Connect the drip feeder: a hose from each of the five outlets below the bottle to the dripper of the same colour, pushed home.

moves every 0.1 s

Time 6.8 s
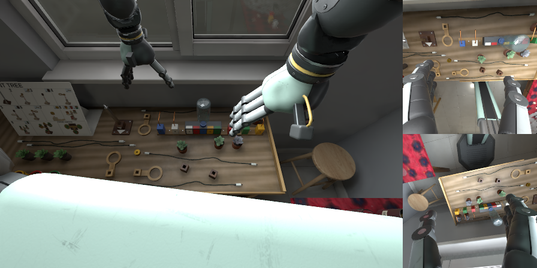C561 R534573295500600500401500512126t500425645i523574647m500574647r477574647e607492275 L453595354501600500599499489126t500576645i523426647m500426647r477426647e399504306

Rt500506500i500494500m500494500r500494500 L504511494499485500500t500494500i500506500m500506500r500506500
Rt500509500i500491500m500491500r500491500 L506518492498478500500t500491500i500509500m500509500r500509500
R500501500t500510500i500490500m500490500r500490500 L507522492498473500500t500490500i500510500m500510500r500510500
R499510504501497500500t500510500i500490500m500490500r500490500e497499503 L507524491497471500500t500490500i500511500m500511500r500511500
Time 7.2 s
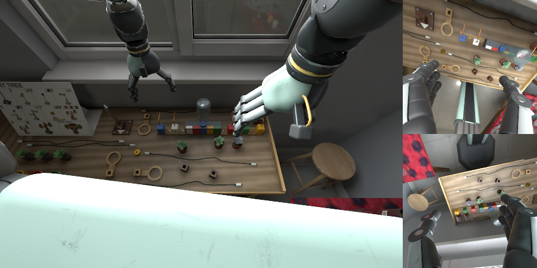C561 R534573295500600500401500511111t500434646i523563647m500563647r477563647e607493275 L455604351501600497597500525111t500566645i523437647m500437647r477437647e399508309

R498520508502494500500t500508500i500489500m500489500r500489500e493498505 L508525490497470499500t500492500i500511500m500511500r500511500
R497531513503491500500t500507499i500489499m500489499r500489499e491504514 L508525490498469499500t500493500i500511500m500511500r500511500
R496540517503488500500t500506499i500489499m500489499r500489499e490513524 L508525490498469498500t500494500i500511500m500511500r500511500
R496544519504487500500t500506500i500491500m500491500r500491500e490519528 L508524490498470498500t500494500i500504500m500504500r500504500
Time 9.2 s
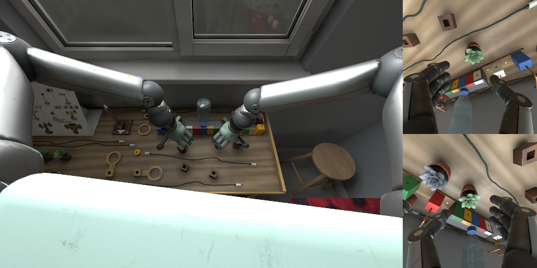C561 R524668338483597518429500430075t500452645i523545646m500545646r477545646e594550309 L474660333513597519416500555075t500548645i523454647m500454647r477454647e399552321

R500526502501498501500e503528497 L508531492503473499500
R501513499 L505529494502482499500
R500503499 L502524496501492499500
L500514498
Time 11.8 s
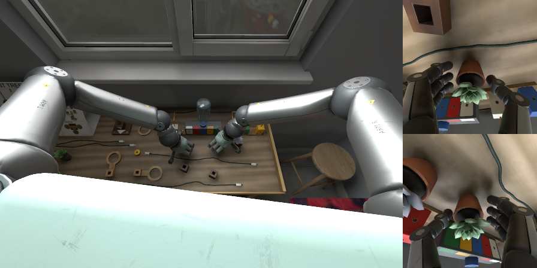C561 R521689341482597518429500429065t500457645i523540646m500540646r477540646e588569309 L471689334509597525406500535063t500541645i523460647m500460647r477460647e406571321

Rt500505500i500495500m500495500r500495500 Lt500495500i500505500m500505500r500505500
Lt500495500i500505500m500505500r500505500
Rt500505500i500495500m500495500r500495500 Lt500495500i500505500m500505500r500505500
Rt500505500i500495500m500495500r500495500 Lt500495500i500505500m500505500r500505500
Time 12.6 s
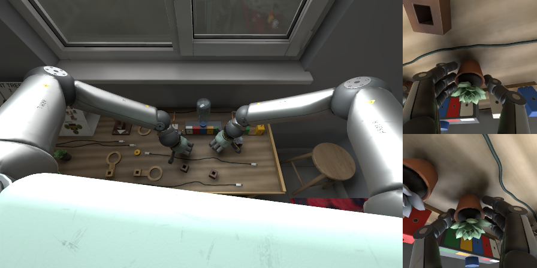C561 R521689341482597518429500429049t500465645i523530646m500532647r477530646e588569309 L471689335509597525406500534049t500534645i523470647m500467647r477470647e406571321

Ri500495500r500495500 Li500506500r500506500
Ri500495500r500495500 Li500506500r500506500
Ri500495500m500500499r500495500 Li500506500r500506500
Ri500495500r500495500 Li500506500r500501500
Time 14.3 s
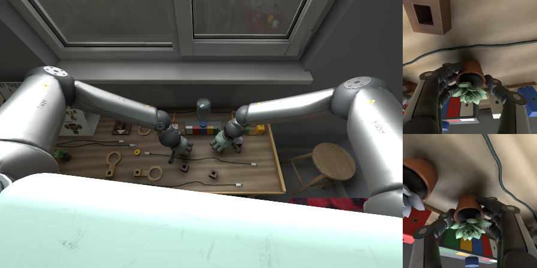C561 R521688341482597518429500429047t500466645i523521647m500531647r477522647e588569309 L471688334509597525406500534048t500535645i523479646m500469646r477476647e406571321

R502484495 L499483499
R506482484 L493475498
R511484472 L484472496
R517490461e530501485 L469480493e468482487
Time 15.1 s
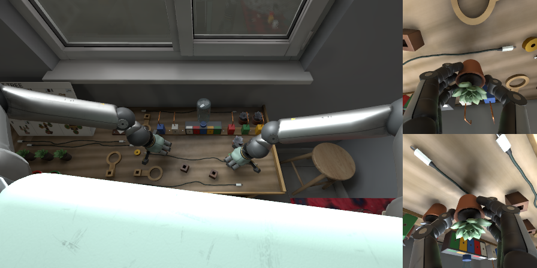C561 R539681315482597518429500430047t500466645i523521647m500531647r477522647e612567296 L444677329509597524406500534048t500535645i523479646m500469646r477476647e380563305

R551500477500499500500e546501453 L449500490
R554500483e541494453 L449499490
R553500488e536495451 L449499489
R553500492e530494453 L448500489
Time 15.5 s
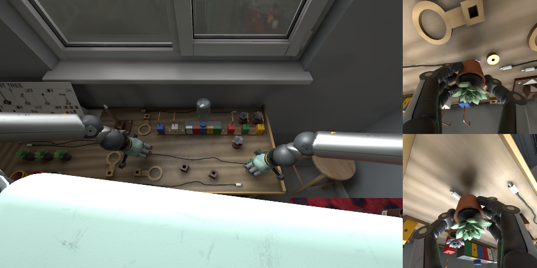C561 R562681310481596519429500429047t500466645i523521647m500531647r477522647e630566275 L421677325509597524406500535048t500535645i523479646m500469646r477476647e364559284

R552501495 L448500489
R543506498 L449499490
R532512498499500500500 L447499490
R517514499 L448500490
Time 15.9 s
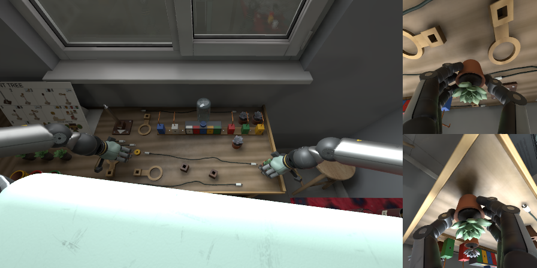C561 R579685309481597518429500429047t500466645i523521647m500531647r477522647e637564262 L399677320509597524406500535048t500535645i523479646m500469646r477476647e356555265

R506513500 L449500490
R502509499 L448500489
R500503499t500506499i500496499m500497499r500496499 L448499489
R500500499t500502500i500499500m500499500r500499500 L448499489
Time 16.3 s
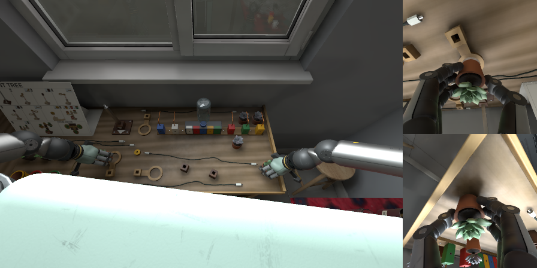C561 R580688309481597518430500429047t500466645i523521647m500531647r477522647e637566263 L379677316509597524406500535048t500535645i523479646m500469646r477476647e354552251

Rt500499500i500501500m500501500r500501500 L448500489
L451502490
Rt500499500i500501500m500501500r500501500 L454505491
Ri500501500m500501500r500501500 L468515494
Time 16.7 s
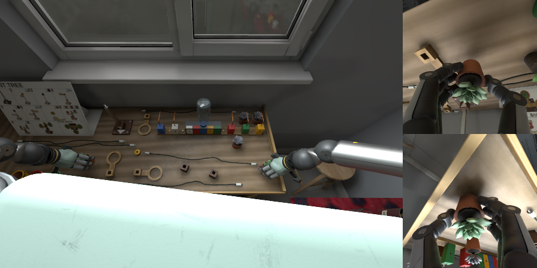C561 R580688309482597518429500429050t500464645i523522647m500532647r477523647e637566263 L355679312509597524406500534048t500535645i523479646m500469646r477476647e353550247

Rt500497500i500503500m500503500r500503500 L483523496
Rt500493500i500509500m500507500r500509500 L495522497
Rt500489500i500515500m500510500r500515500 L499516498
Rt500488500i500519500m500512500r500518500 L501508499
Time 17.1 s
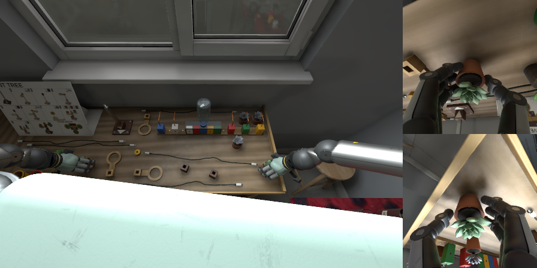C561 R580688309482597518429500429061t500459645i523529647m500537647r477530647e637566263 L353688311509597524406500535048t500535645i523479646m500469646r477476647e354553254

Rt500489500i500517499m500511500r500516499
Rt500494500m500506500 L501500498
Rt500498500m500502500
Ri500502500r500502500
Rt500502500
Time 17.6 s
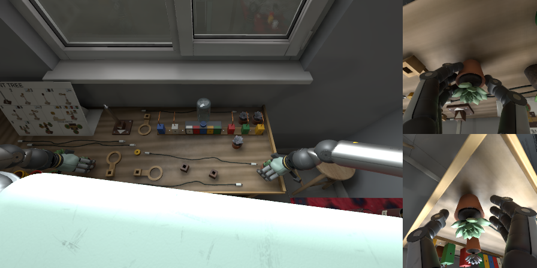C561 R580688309482597518429500429078t500451645i523546647m500546647r477546647e637566263 L352688311509597524406500535047t500535645i523480646m500469646r477476647e354554255

L500499499
Rt500502500
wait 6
R501498499 Lt500491499m500505499r500505499
R501489500 Lt500496500i500502500m500502500r500502500
R500477500 Lt500501500i500499500m500499500r500499500
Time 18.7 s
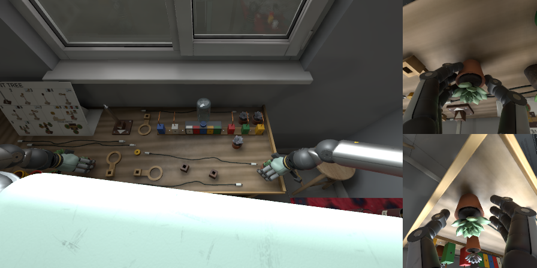C561 R580687309482597518429500429077t500452645i523546647m500546647r477546647e637565262 L352688311509597524406500535048t500535645i523480646m500469646r477476647e354554254

R500464500
R497458502 Lt500501500i500499500m500499500
R486467514 Lt500501500i500499500m500499500r500499500
R474482526500500500500 Lt500502500i500498500m500498500r500498500
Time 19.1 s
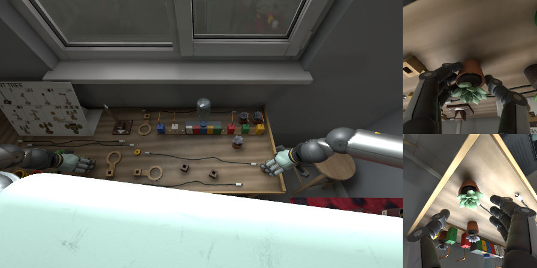C561 R577671312481597518429500429077t500452645i523546647m500546647r477546647e639559260 L352688311509597524406500535051t500536645i523478647m500468646r477475647e354554255

R466493533e480501546 Lt500505500i500493500m500495500r500493500
R465498535e475501549 L500498500t500509500i500484500m500491500r500485500
R465499535 L501489499t500511500i500479499m500489500r500483499
R465499534 L502478498t500512500i500481500m500488500r500485500
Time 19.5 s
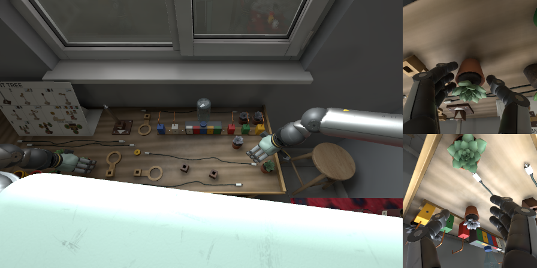C561 R564670325482597518429500429077t500452645i523546647m500546647r477546647e629560279 L353688311509597524406500535061t500541645i523469647m500462646r477466647e354553252

R465499532 L501464498t500508500m500493500
R467500531501501500500 L503456499501498500500t500503500
R474505525 L512460496502492499500i500498500e501483469
R484510515 L522470494503486499500t500498500
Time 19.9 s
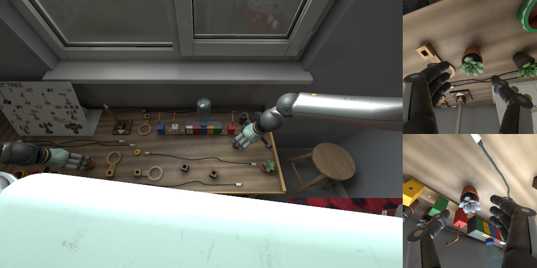C561 R548671340482597518429500430077t500452645i523546647m500546647r477546647e617563293 L355671310508596526404500529078t500550645i523454647m500454647r477455647e354546239

R492507507 L527478492504483499500
L527484493504483499500
R501500499 L523489493503485499500
L517492495503489499500
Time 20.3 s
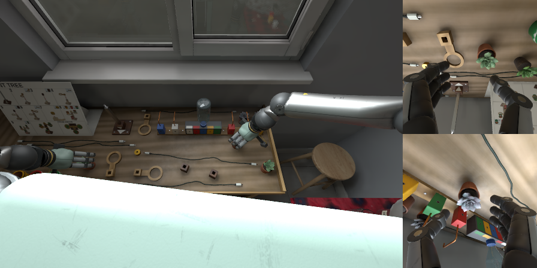C561 R546672342482597518429500430077t500452645i523546647m500546647r477546647e614565295 L364664308502595532400500508077t500548645i523454647m500454646r477455647e355543231

L510495497
hold
R501499499 L501500499500500500500
hold
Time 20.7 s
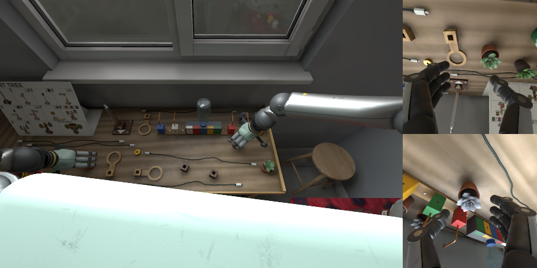C561 R546673342482597518429500430077t500452645i523546647m500546647r477546647e614565295 L368663307500594534400500500077t500548645i523454647m500454646r477455647e355543229

hold
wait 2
R502500499
hold
hold
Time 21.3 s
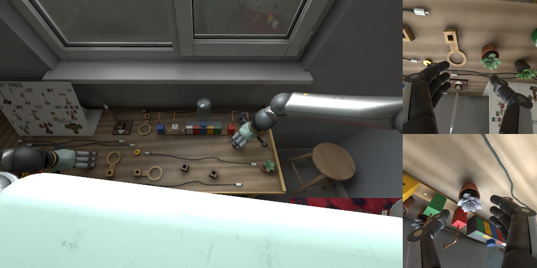C561 R546673342482597519429500430077t500452645i523546647m500546647r477546647e614565295 L368663307500594534400500500077t500548645i523454647m500454646r477455647e355543229

hold
R500506499500499500500
R499513500
R499519499
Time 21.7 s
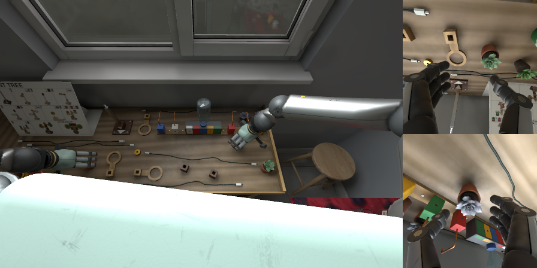C561 R546677343482597518429500429077t500452645i523546647m500546647r477546647e613567295 L368663307500594534400500500077t500548645i523454647m500454646r477455647e355543229

R500521499500500500500t500501500i500498500m500499500r500498500
R500522498t500505500i500495500m500495500r500495500
R501520499t500508500m500492500r500492500e493509503
R501516499t500510500i500495500m500495500r500495500
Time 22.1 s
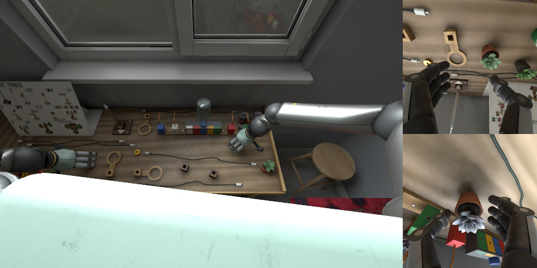C561 R546686342482597518430500429068t500456645i523542647m500542647r477541647e610572296 L368663307500594534400500500077t500548645i523454647m500454646r477455647e355543229

R500510499t500504500i500495500m500495500r500495500
R501506498t500504500i500495500m500495500r500496500
Rt500501500i500499500m500499500r500499500
Rt500506500i500498500m500497500r500497500
Rt500502500i500497500m500498500
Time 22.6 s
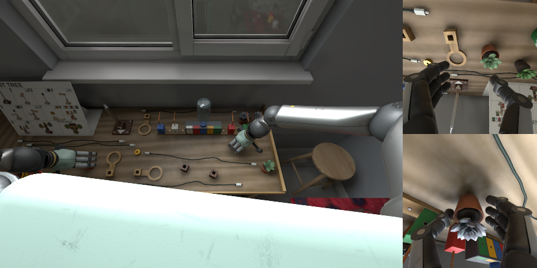C561 R546688342482597518430500429058t500462645i523538647m500538647r477537647e610573296 L368663307500594534400500500077t500548645i523454647m500454646r477455647e355543229

Rt500505500i500495500m500495500r500495500
Rt500505500i500495500m500495500r500495500
Rt500505500i500495500m500495500r500495500
Rt500500499i500495500m500495500r500495500
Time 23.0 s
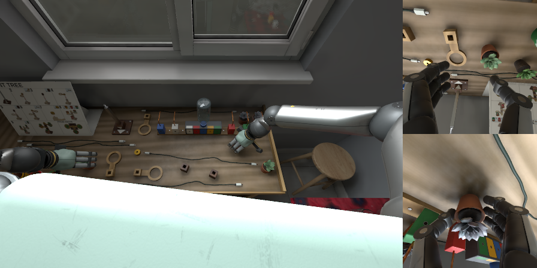C561 R546688342482597518430500429049t500466645i523533647m500533647r477532647e610573296 L368663307500594534400500500077t500548645i523454647m500454646r477455647e355543229

Rt500499500i500495500m500495500r500495500
Ri500495500m500499500r500495500
Ri500495500r500495500
Ri500495500r500495500
Ri500495500r500495500
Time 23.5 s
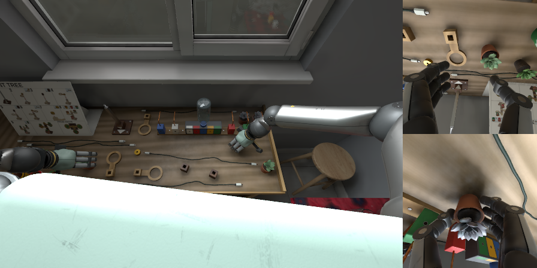C561 R546688342482597518430500429050t500464645i523526647m500531647r477526647e610573296 L368663307500594534400500500077t500548645i523454647m500454646r477455647e355543229

Ri500495500r500495500
Ri500495500r500495500
Ri500495500r500494500
Ri500495500r500500499
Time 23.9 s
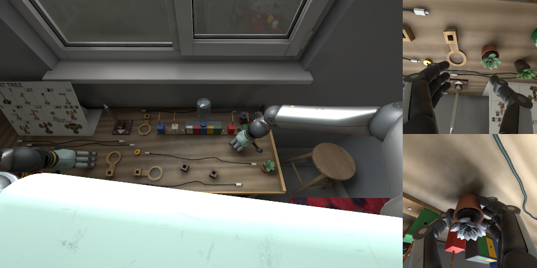C561 R546688342482597518430500429050t500463645i523521647m500531647r477522647e610573296 L368663307500594534400500500077t500548645i523454647m500454646r477455647e355543229

Ri500498500
Rt500505499i500499499m500497499r500497499
Rt500510498i500497499m500495499r500494499
Rt500513497i500495498m500494498r500492498
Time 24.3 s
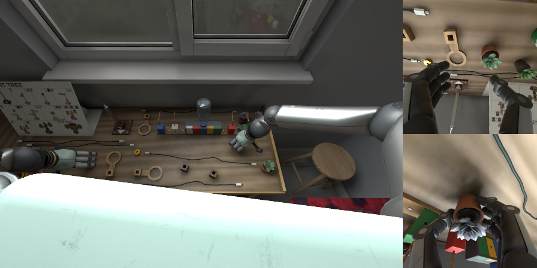C561 R546688342482597518430500429048t500464645i523520647m500530646r477522647e610573296 L368663307500594534400500500077t500548645i523454647m500454646r477455647e355543229

R500499499m500495499
Ri500494498m500494499r500493498
hold
hold
hold
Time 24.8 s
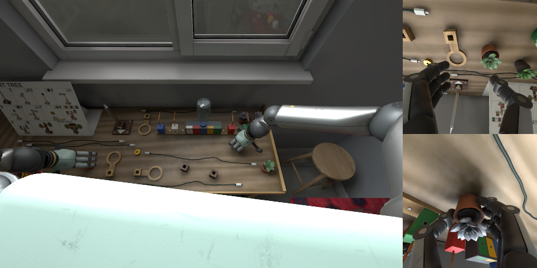C561 R546688342482597518430500429046t500465645i523520646m500530646r477521646e610573296 L368663307500594534400500500077t500548645i523454647m500454646r477455647e355543229

R501491498
R502484495
R503482485
R505485472
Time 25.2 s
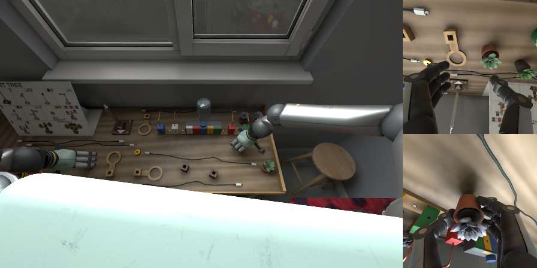C561 R546683339482597518429500429046t500465645i523520646m500530646r477521646e613570294 L368663307500594534400500500077t500548645i523454647m500454646r477455647e355543229

R507490460
R508496451e520498480
R509499447e520499478
R509499447e521500475
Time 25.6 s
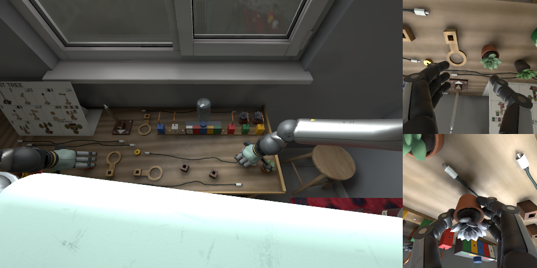C561 R550681317482597518429500429046t500465645i523520646m500530646r477521646e622569286 L368663307500594534400500500077t500548645i523454647m500454646r477455647e355543229

R510499447e521502472 L500499499
R514499449e522501468
R523500453e525497461
R532499461e527495449
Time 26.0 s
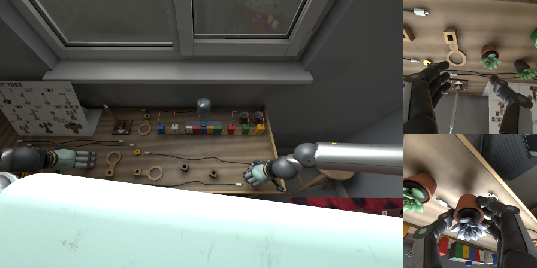C561 R558681297482597518429500429046t500465645i523520646m500530646r477521646e632569272 L368663307500594534400500500077t500548645i523454647m500454646r477455647e355543229

R542500471e527491443
R546501484
R540507491
R529512496
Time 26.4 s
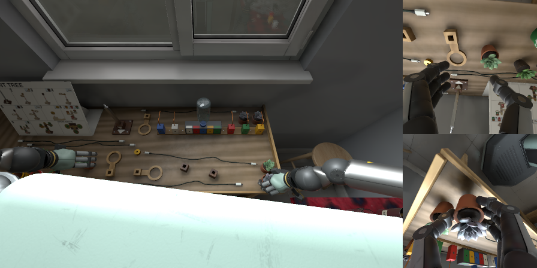C561 R573682291482597518429500429046t500465645i523520646m500530646r477521646e641565251 L367662308500594534400500500077t500548645i523454647m500454646r477455647e355543230

R517515498
R506513499
R501508499
R500503498t500508499i500496499m500496499r500495499
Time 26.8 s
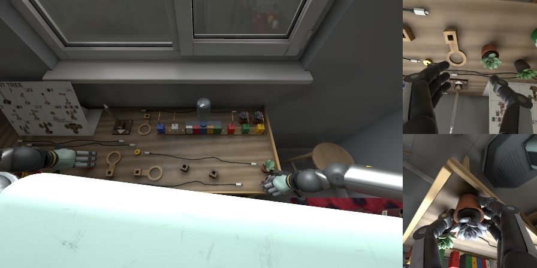C561 R578688290482597518429500429046t500465645i523520646m500530646r477521646e641566250 L367663307500594534400500501077t500548645i523454647m500454646r477455647e355543229

R500500499500500500500t500503500i500498500m500498500r500498500
Rt500499500i500501500m500501500r500501500
hold
Rt500499500i500501500m500501500r500501500
Ri500501500m500501500r500501500
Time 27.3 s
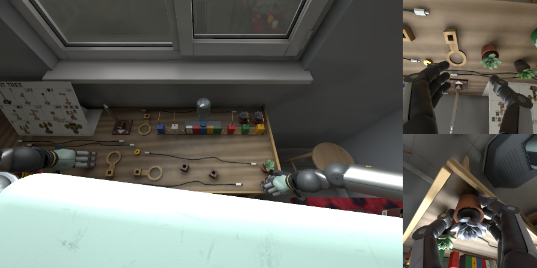C561 R578688290482597518429500429050t500464645i523521647m500531646r477522647e641566250 L367663307500594534400500500077t500548645i523454647m500454646r477455647e355543230

Rt500497500i500503500m500503500r500503500
Rt500493500i500510500m500507500r500510500
Rt500489500i500519499m500510500r500519499
Rt500488500i500521500m500512500r500520500
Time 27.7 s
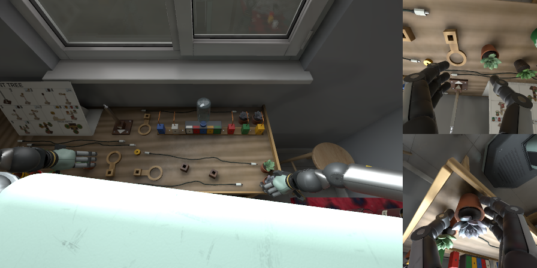C561 R578688290482597518429500429057t500460645i523526647m500535647r477528647e641566250 L367663307500594534400500500077t500548645i523454647m500454646r477455647e355543230

R500500499t500489500i500517500m500511500r500516500
Rt500494500m500506500
Rt500498500i500504500r500503500
Rt500501500
Rt500502500
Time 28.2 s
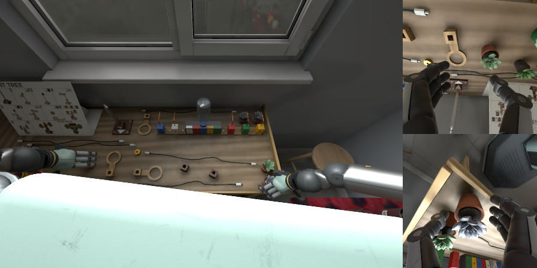C561 R578688290482597518429500429076t500451645i523546647m500546647r477546647e641566250 L367663307500594534400500500077t500548645i523454647m500454646r477455647e355543230

Rt500503500
Rt500502500
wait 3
R500498499
R500492499
R501484500
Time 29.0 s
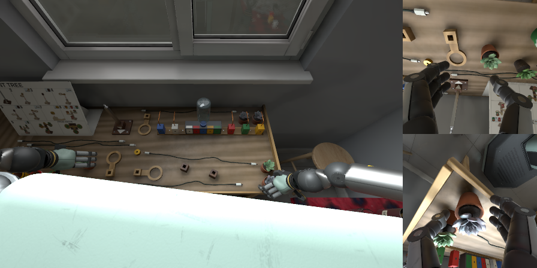C561 R578686290482597518429500429076t500452645i523546647m500546647r477546647e641565250 L367663307500594534400500500077t500548645i523454647m500454646r477455647e355543230

R501474499
R500466500
R497463503
R494464508
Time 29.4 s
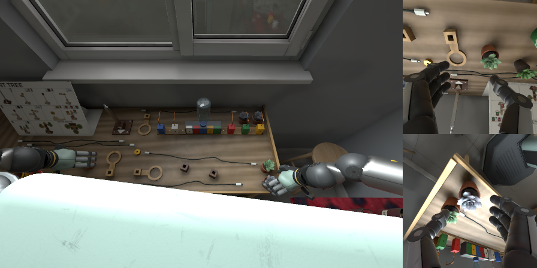C561 R577671292481597518429500429076t500452645i523546647m500546647r477546647e643560244 L367663308500594534400500500077t500548645i523454647m500454646r477455647e355543230

R489470515
R486475521e496493525
R486482519e495496526
R490487515e496498519
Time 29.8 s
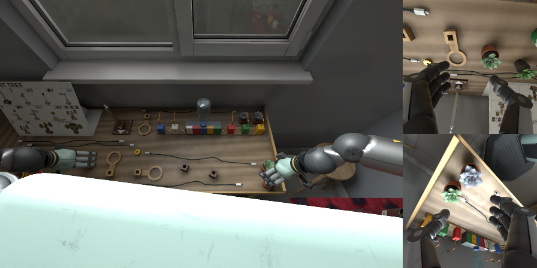C561 R571662299482597518429499429076t500452645i523546647m500546647r477546647e642557250 L367663307500594534400500500077t500548645i523454647m500454646r477455647e355543230

R495494506e497499511
hold
hold
hold
